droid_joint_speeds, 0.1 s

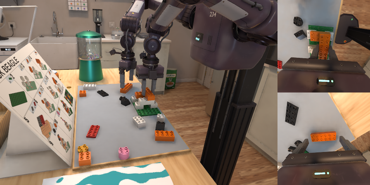R joints 114 46 -128 118 -64 5 13, 409 -206 55, 0 0 -100, -57 -82 0, 108. L joints 110 6 -114 111 -63 11 104, 354 -24 72, 0 0 -100, -100 0 0, 31. Torso joints 783. Base. Camera 614 698 410, -26 -87 -41, -96 27 5

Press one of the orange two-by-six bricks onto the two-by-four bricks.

[0.00, 0.00, 0.00, 0.00, 0.00, 0.00, 0.00, 0.01, 0.00, 0.00, 0.00, 0.00, 0.00, 0.00, 0.00, 1.00, 0.000, 0.000, 0.000, 0.00]
